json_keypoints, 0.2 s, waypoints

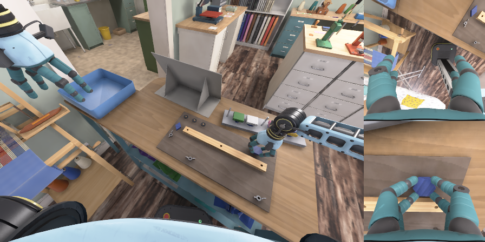R 423 -315 34, 0 0 -100, -39 -92 0, 22, tips 19 -19 130, 19 20 130, -19 18 130, -19 -19 130. L 363 359 363, 0 0 -100, 0 -100 0, 112, tips 19 66 131, 19 -66 131, -19 -66 131, -19 66 131. Base. Camera 128 8 576, 62 7 -78, 11 -99 0
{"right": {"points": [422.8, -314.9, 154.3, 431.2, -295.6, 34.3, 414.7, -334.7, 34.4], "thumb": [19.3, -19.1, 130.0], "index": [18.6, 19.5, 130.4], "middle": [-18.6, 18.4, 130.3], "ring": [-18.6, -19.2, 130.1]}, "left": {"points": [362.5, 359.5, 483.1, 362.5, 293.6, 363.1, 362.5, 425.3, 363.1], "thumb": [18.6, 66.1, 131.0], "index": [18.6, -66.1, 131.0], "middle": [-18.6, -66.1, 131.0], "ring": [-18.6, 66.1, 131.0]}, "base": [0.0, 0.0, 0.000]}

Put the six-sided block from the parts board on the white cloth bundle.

{"right": {"points": [503.8, -316.4, 184.3, 513.6, -306.7, 64.3, 493.6, -326.6, 64.4], "thumb": [18.1, -6.1, 125.0], "index": [18.6, -2.0, 121.4], "middle": [-18.6, -3.2, 120.8], "ring": [-18.6, 1.4, 121.6]}, "left": {"points": [362.2, 359.8, 483.2, 362.4, 293.9, 363.2, 362.3, 425.6, 363.2]}, "base": [0.0, 0.1, 0.001]}
